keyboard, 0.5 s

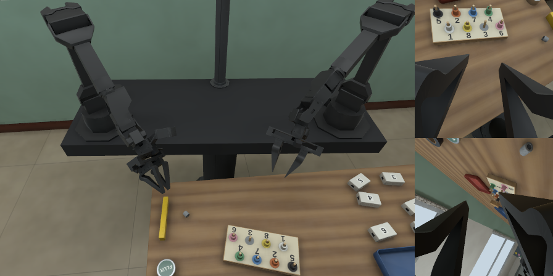R -117 594 370, 55 52 -65, 23 65 72, 34. L 200 568 405, -38 70 -60, -84 0 54, 34. Camera 1525, 0 73 68, 100 0 0

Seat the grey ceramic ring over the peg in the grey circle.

R> d27 f64 s1 i26 e25 l21 L> d24 r11 w25
